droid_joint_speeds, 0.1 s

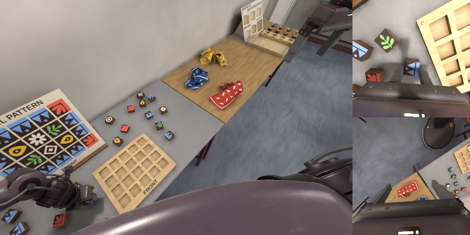R joints -4 143 -5 89 -80 53 94, 396 -499 1283, 0 0 -100, 0 100 0, 110. L joints 45 76 -85 118 -58 -26 -58, 296 309 832, 0 0 -100, -3 -100 0, 39. Torso joints 813. Base. Camera 125 -21 1514, 56 -17 -81, -28 -96 0

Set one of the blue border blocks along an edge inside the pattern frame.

[-0.01, 0.00, 0.00, -0.01, 0.00, 0.00, 0.00, 0.00, 0.21, -0.10, 0.17, 0.26, -0.55, -0.05, 0.58, 0.73, 0.000, 0.000, 0.000, 0.00]
